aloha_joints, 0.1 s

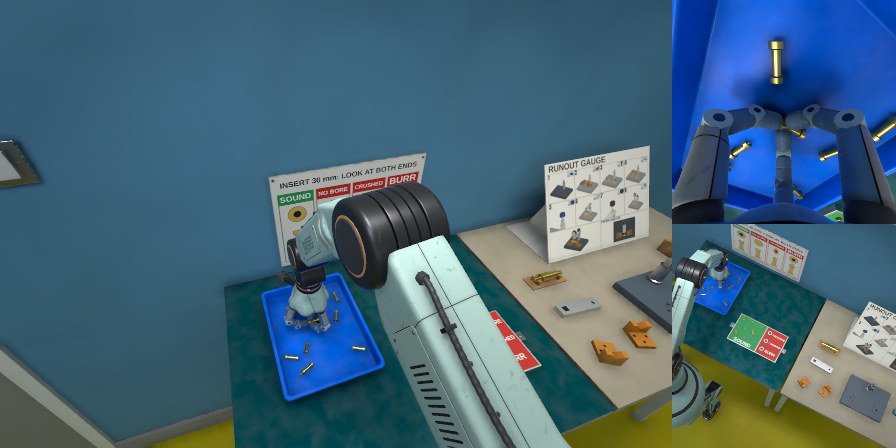R joints -8 48 84 2 40 94, 548 96 3, 0 4 -100, 5 -100 -4, 6, tips 0 -11 132, 9 5 132, -10 5 132. Torso joints 271. Base. Camera 55 184 732, 74 -24 -63, -31 -95 0
[-0.147, 0.832, 1.471, 0.030, 0.693, 1.638, 0.04, 0.000, -0.011, 0.132, 0.009, 0.005, 0.132, -0.010, 0.005, 0.132, 0.271, 0.000, 0.000, 0.000]

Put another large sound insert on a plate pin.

[-0.146, 0.825, 1.474, 0.031, 0.697, 1.637, 0.00, 0.000, -0.005, 0.128, 0.000, 0.000, 0.126, -0.001, 0.001, 0.126, 0.271, 0.000, 0.000, 0.000]
